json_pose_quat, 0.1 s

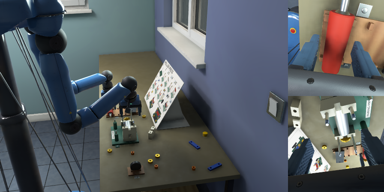R 434 -94 177, 15 38 -91, -93 37 0, 84. L 447 277 44, 0 1 -100, 95 -32 0, 57. Base. Camera -76 -1279 868, 41 81 -42, 89 -46 -3
{"right": {"position": [0.434, -0.094, 0.177], "rotation": [0.172, -0.550, 0.809, 0.116], "gripper": 0.084}, "left": {"position": [0.447, 0.277, 0.044], "rotation": [0.003, -0.812, -0.583, -0.002], "gripper": 0.057}, "base": [0.000, 0.000, 0.000]}

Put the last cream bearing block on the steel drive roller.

{"right": {"position": [0.471, -0.096, 0.164], "rotation": [0.152, -0.500, 0.847, 0.099], "gripper": 0.044}, "left": {"position": [0.448, 0.277, 0.043]}}
